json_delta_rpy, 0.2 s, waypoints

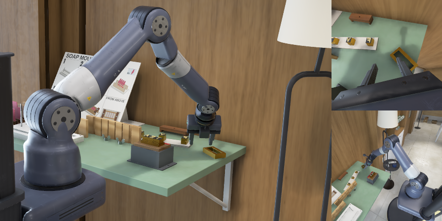R 675 -115 53, 52 33 -79, 54 -84 1, 56. Base. Camera -878 -872 580, 84 49 -24, 51 -86 4

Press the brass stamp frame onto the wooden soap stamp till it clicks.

{"arm": {"position": {"x": 19.4, "y": -19.7, "z": -0.1}, "rotation": {"roll": 0.0, "pitch": 0.0, "yaw": 13.1}}}
